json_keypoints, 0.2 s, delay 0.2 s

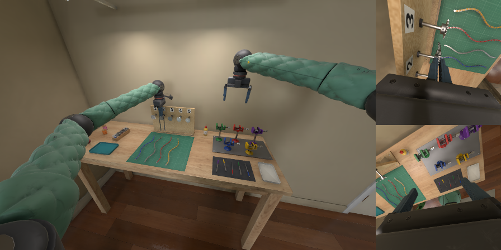R 914 61 362, 0 0 -100, 0 -100 0, 110. L 887 571 191, 0 0 -100, -98 -19 0, 5. Camera 150 40 590, 81 34 -49, 38 -92 0
{"right": {"points": [913.9, 61.4, 481.7, 913.7, 126.1, 361.6, 913.7, -3.9, 361.9]}, "left": {"points": [887.4, 570.5, 311.3, 875.0, 568.3, 191.2, 899.9, 573.2, 191.3]}}

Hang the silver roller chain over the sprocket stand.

{"right": {"points": [914.0, 61.5, 481.8, 913.6, 126.2, 361.6, 913.7, -3.8, 362.0]}, "left": {"points": [887.7, 571.1, 311.1, 866.5, 567.2, 191.1, 909.0, 575.6, 191.1]}}
